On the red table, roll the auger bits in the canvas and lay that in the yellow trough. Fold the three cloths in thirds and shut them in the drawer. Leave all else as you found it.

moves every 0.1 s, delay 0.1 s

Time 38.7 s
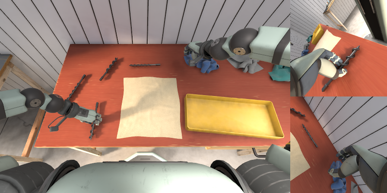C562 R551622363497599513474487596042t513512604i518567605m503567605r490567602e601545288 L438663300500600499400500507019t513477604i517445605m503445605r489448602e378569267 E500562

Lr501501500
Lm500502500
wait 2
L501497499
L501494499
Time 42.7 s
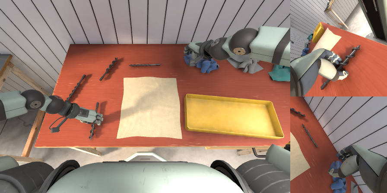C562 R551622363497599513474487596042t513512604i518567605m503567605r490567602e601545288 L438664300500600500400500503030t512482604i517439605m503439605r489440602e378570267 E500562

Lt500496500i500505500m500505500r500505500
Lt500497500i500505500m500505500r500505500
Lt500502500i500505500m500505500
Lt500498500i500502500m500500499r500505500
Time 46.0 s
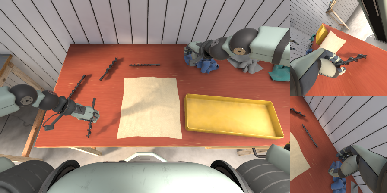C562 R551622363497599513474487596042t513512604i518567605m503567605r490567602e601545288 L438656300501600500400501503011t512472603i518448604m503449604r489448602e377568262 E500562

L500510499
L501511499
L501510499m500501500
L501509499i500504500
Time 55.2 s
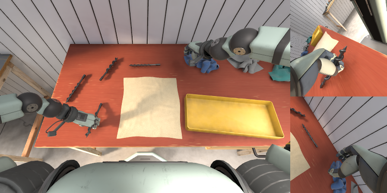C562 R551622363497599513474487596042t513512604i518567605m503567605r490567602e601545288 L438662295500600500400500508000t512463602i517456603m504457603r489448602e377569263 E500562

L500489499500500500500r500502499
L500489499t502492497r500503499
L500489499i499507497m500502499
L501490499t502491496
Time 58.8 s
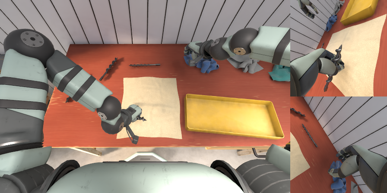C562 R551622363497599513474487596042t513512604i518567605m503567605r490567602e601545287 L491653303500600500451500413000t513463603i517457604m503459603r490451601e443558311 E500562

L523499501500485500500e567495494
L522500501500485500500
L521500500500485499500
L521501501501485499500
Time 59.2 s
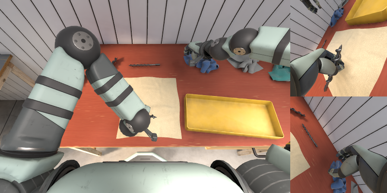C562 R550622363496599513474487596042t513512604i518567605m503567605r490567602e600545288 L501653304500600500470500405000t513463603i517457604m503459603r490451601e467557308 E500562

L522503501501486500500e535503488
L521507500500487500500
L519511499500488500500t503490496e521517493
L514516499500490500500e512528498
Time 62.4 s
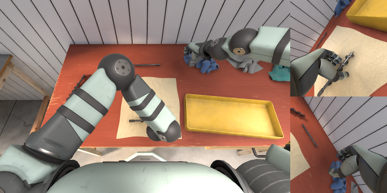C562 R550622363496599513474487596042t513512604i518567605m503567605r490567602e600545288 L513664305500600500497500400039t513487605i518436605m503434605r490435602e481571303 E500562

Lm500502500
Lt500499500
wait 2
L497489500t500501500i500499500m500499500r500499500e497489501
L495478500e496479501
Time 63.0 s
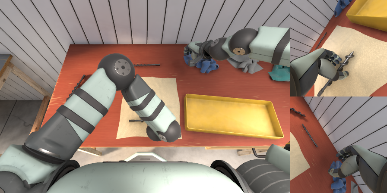C562 R550622363496599513474487596042t513512604i518567605m503567605r490567602e600545288 L513662305500600500497500400036t513485604i518436605m503436605r490436602e481569303 E500562

L490468502500498499500e494463499
L483465504500496499500e492454496
L472473509500492500500e490456495
L462486513500488500500e482471501
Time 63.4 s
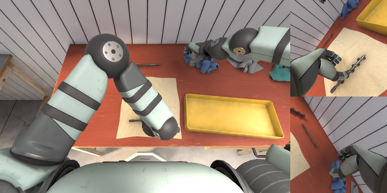C562 R550622363496599513474487596042t513512604i518567605m503567605r490567602e600545288 L506650307500600500503500400038t513486604i518436605m503435605r490435602e478552302 E500562

L457495515500486500500e481483503
L456499516500485500500e481485503
L456500516500485500500
L456499516500485500500
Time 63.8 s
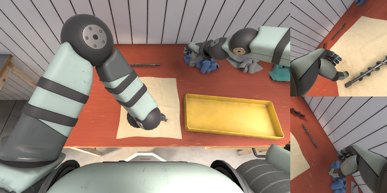C562 R550622363496599513474487596042t513512604i518567605m503567605r490567602e600545288 L489649314501600500523500403038t513486604i518436605m503435605r490435602e470546303 E500562

L456499515500486500500
L456500516500485500500
L456500516500485500500
L457499516500485500500
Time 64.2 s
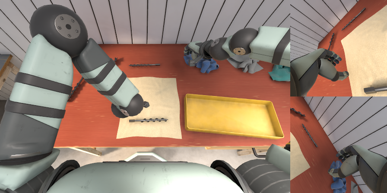C562 R551622363496599513474487596042t513512604i518567605m503567605r490567602e601545288 L471649321501600500544500410038t513486604i518436605m503435605r490435602e457544306 E500562

L457499516500485500500e462500503
L457499515500485501500
L456500515500486501500
L456500516500486500500
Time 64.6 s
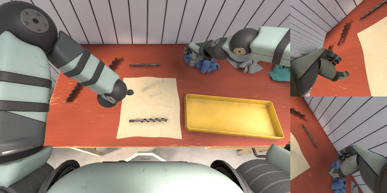C562 R551622363496599513474487596042t513512604i518567605m503567605r490567602e601545287 L453649328500600500562500421038t513486604i518436605m503435605r490435602e442544307 E500562

L456499516500485500500
L456499516500485500500
L456499516500485500500
L457500515500485500500e471504494
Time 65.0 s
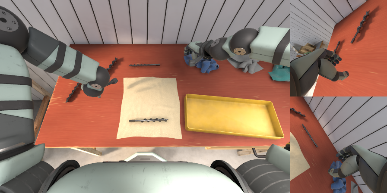C562 R551622363496599513474487596042t513512604i518567605m503567605r490567602e601545287 L435649335501600500577499436038t513486604i518436605m503435605r490435602e429543304 E500562

L457499516501485500500
L457500516501485500500
L457499516500486500500
L458500515500486500500
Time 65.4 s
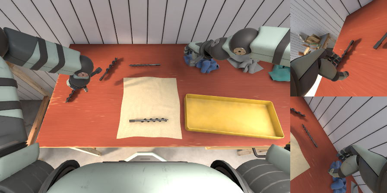C562 R551622363497599513474487596042t513512604i518567605m503567605r490567602e601545287 L417649342501600500589499454038t513486604i518436605m503435605r490435602e419545302 E500562

L462504513500487500500
L468509511500489500500
L482513506500494500500
L493515502
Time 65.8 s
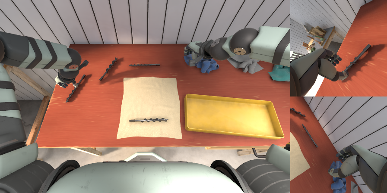C562 R551622363497599513474487596042t513512604i518567605m503567605r490567602e601545287 L404652346501600500595499468038t513486604i518436605m503435605r490435602e416550302 E500562

L500510499
hold
hold
hold
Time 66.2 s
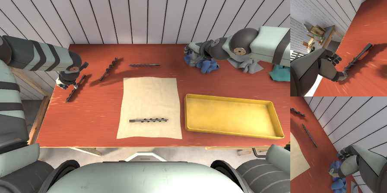C562 R551622363497599513474487596042t513512604i518567605m503567605r490567602e601545287 L404655347501600500595499468038t513486604i518436605m503435605r490435602e417552303 E500562

hold
hold
L500499499500499500500
L501499499
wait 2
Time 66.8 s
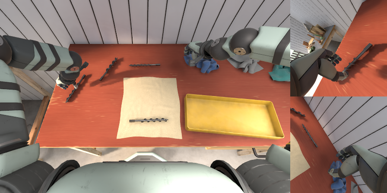C562 R551622363497599513474487596042t513512604i518567605m503567605r490567602e601545287 L404655347501600500595499469038t513486604i518436605m503435605r490435602e417552303 E500562

hold
L500501499
L500503499
L500505499
L500506499
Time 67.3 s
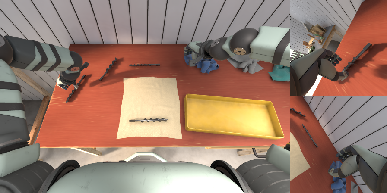C562 R551622363497599513474487596042t513512604i518567605m503567605r490567602e601545287 L404656347501600500595499469038t513486604i518436605m503435605r490435602e417553304 E500562

L500506499500499501500
L500505499
L501505499
L501505499
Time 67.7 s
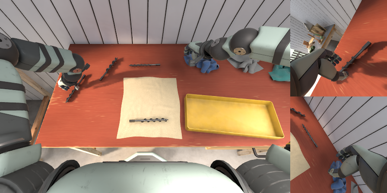C562 R551622363497599513474487596042t513512604i518567605m503567605r490567602e601545287 L404658347500600500595500470038t513486604i518436605m503435605r490435602e418555305 E500562

L500505500501499500500
L500505500
L500505499
L501505499
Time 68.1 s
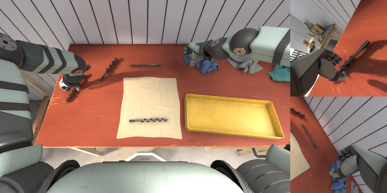C562 R551622363497599513474487596042t513512604i518567605m503567605r490567602e601545287 L404661347500600500596500471038t513486604i518436605m503435605r490435602e419557305 E500562

L500504499
L500503499
L500502499
L500502499
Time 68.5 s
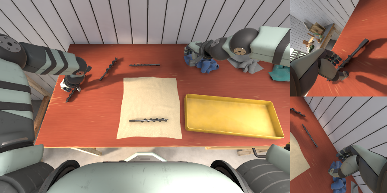C562 R551622363497599513474487596042t513512604i518567605m503567605r490567602e601545287 L404663347500600500596500471038t513486604i518436605m503435605r490435602e419559306 E500562

L500502499
L500502499
L500501499
L500501499
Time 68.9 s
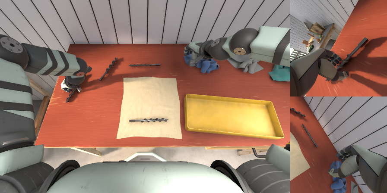C562 R551622363497599513474487596042t513512604i518567605m503567605r490567602e601545287 L405664347500600500596500471038t513486604i518436605m503435605r490435602e420559306 E500562

L500502499
hold
L500499499
hold
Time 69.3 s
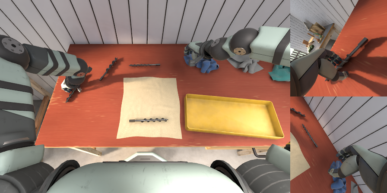C562 R551622363496599513474487596042t513512604i518567605m503567605r490567602e601545288 L404664347500600501596501471038t513486604i518436605m503435605r490435602e420560307 E500562

hold
hold
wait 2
Lt500497500i500503500m500503500r500503500
Lt500495500i500505500m500505500r500505500
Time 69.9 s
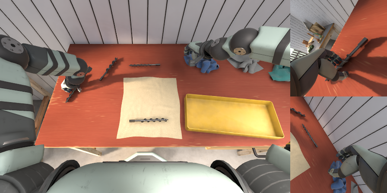C562 R551622363497599513474487596042t513512604i518567605m503567605r490567602e601545287 L405664347500600500596500471037t513486604i518436605m503436605r490435602e420559306 E500562

Li500505500m500505500
Lt500496500i500505500m500505500r500505500
Lt500496500i500505500m500505500r500505500
Li500505500m500505500r500505500
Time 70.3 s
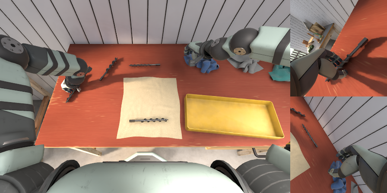C562 R551622363497599513474487596042t513512604i518567605m503567605r490567602e601545287 L404664347500600500596500471026t513480604i518442605m503442605r490441602e420559306 E500562

Lt500497500i500505500m500505500r500505500
Lt500496500i500505500m500505500r500505500
Li500506500m500505500r500505500
Lt500498500i500506500m500506500r500505500
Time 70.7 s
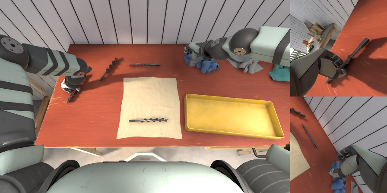C562 R551622363497599513474487596042t513512604i518567605m503567605r490567602e601545287 L404664347500600501596500471017t513478605i518448606m503448606r490448602e420559306 E500562

Li500502499m500501499r500506500
Lt500493498i500503498m500501499r500501500
Lt500488497i500504498r500501499
Lm500502499r500502499
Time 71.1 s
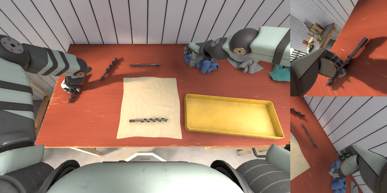C562 R551622363497599513474487596042t513512604i518567605m503567605r490567602e601545287 L405664347500600500596500470016t513477604i518449605m503449605r490449603e420559306 E500562

Li500505499m500503499r500502499
hold
hold
hold
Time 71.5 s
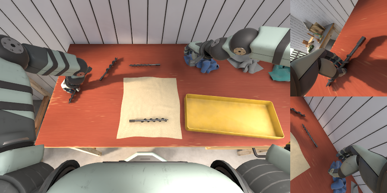C562 R551622363497599513474487596042t513512604i518567605m503567605r490567602e601545287 L404664347500600500596500471015t513476604i518449605m503449605r489450602e420559306 E500562

L500497499
L500494499
L500490498
L500488498
L500487498
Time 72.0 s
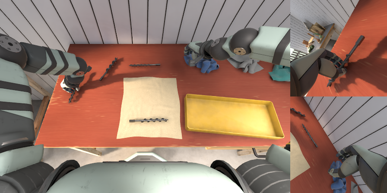C562 R551622363497599513474487596042t513512604i518567605m503567605r490567602e601545287 L405661347500600501596500470014t513476604i518449605m503449605r489450602e419557305 E500562

L499487499499499500500
L499488499t499491498i499506498m501503499
L500489499m500503499r500502499
L500491499m500503499r500503499
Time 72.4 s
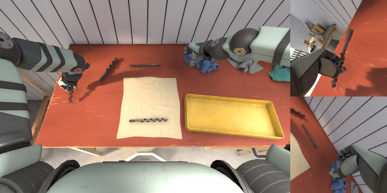C562 R551622363497599513474487596042t513512604i518567605m503567605r490567602e601545287 L404657347500600500596500471006t513470603i518453604m503451604r490450602e419553304 E500562

L500493499i500502500m500503499
hold
Lm500503499
Li500502500
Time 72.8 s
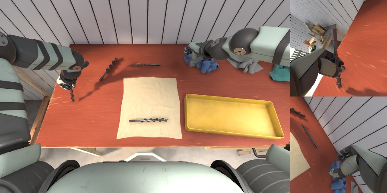C562 R551622363497599513474487596042t513512604i518567605m503567605r490567602e601545287 L405655347500600500596500471002t513469603i517455604m503453604r489452601e418552304 E500562

Lt500497500
L501498499500501500500
L503495498498502501500t500496499r500501500
L507491497497504501500t500495499i500502500m500503500
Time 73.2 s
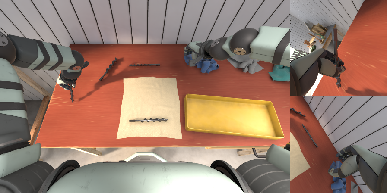C562 R551622363497599513474487596042t513512604i518567605m503567605r490567602e601545287 L405654347500600499596500471001t513469603i517456604m503454604r489452601e419552304 E500562

L512488496495507502500
L515486495495509503500r501502499
L519488494495510503500t500494498i500503499m501504499
L521492492496510502500i500504499
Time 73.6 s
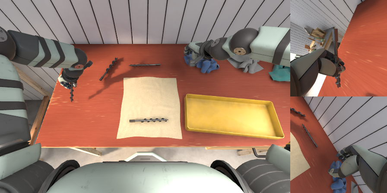C562 R551622363497599513474487596042t513512604i518567605m503567605r490567602e601545287 L410650345496600493592501461000t513468604i517456605m503455605r490453601e423547304 E500562

L523496491498511501500
L523498490499512501500m500502499
L523499490499512501500
L523500489499512501500
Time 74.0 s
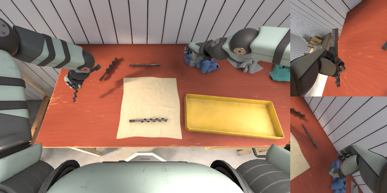C562 R551622363497599513474487596042t513512604i518567605m503567605r490567602e601545287 L419648342493599491584501446000t513468603i518457605m504456604r490453601e427545304 E500562

L524500489500511501500
L524500489500511501500
L523499490499512501500
L522499490499512502500
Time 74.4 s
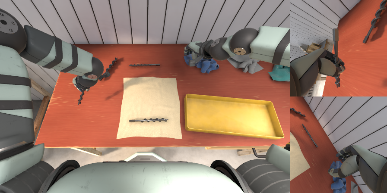C562 R551622363497599513474487596042t513512604i518567605m503567605r490567602e601545287 L429649338489599491574502433000t513468603i518457605m504456604r490453601e432543305 E500562

L523500489499512501500
L524500489500512501500e514502503
L523500490500511501500e514502503
L523500490499511501500e516501502
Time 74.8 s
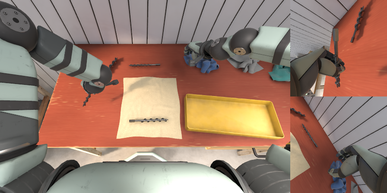C562 R551622363496599513474487596042t513512604i518567605m503567605r490567602e601545287 L438649334486599493562503421000t513468603i518457605m504456604r490453601e438543306 E500562

L523500489499512501500e517500501
L523500489499512501500e517502501
L523500489500511501500e516503502
L523500489500511501500e518502501
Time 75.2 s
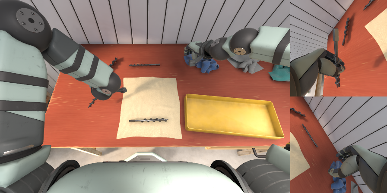C562 R551622363496599513474487596042t513512604i518567605m503567605r490567602e601545287 L448649331483598494547503412000t513468603i518457605m504456604r490453601e446543307 E500562

L523500489499512501500e518501500
L523499490499512502500e518501499
L522499490499512502500
L522500490500511501500
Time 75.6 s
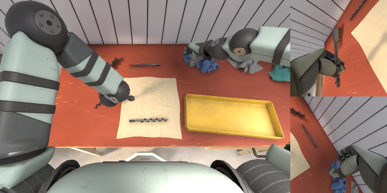C562 R551622363497599513474487596042t513512604i518567605m503567605r490567602e601545287 L459649326480598496530503405000t513468603i518457605m504456604r490453601e453544306 E500562

L523500490500512501500t501494499r500501500
L523500489499512501500
L522500489499512501500
L522500489500511501500
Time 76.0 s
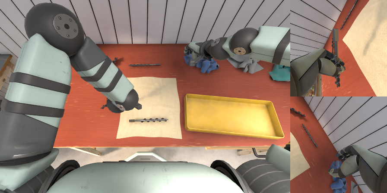C562 R551622363496599513474487596042t513512604i518567605m503567605r490567602e601545287 L468649323478598499515502401000t513468604i518457605m504456605r490453602e461544305 E500562

L522500489500511501500
L523500489499512501500
L522499490499512501500t501494498i500504499r500502499
L522499490500512501500
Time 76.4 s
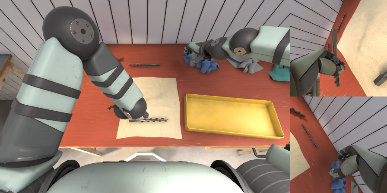C562 R551622363496599513474487596042t513512604i518567605m503567605r490567602e601545287 L477649319476597502498502400000t513467604i518457605m504457604r490452602e468544303 E500562

L522500489500511501500m500502500
L523500489499511501500
L523501490499511501500e508505499
L523503491499511500500t500494498e503510503
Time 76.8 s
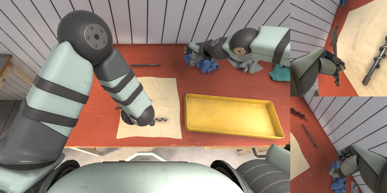C562 R550622363496599513474487596042t513512604i518567605m503567605r490567602e600545288 L487650316475597505482501402000t514467604i518458605m504458604r490453601e474545302 E500562

L523506492499510499500e500516506
L521508494499508498500e500516505
L520509495500506497500e503514503
L517509496500505497500e499515505
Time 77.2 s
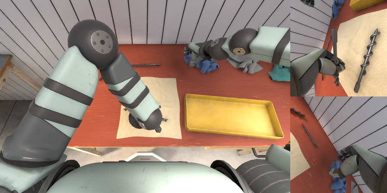C562 R550622363497599513474487596042t513512604i518567605m503567605r490567602e601545288 L497653313477597507469500405000t513466604i518458605m504459604r490453601e475551303 E500562

L513508497e495515507
L508506498499502498500m500501499e495512505
L504503499e496507503
Le497503502
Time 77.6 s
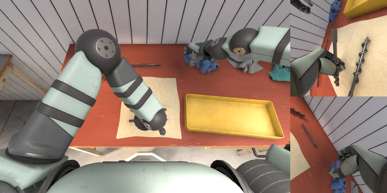C562 R550622363496599513474487596042t513512604i518567605m503567605r490567602e600545288 L502656312481598507465500406000t513466604i518458605m504459604r490453601e474556305 E500562

Li499504498
hold
hold
hold
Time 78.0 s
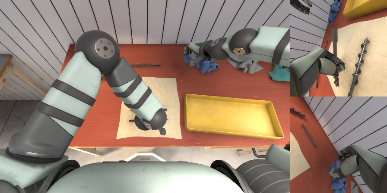C562 R550622363496599513474487596042t513512604i518567605m503567605r490567602e600545288 L502656313481598507465500406000t513466604i518458605m504459604r490453601e474556305 E500562

L498499498
hold
hold
hold
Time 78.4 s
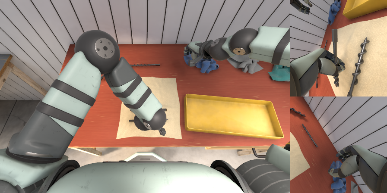C562 R550622363496599513474487596042t513512604i518567605m503567605r490567602e600545288 L502656312481598507465500406000t513466603i518458605m504459604r490453601e474556305 E500562

L499502499500498499500
L499505499500496498500
L500508498499495496500
L500509498498494495500
L500510498498494495500
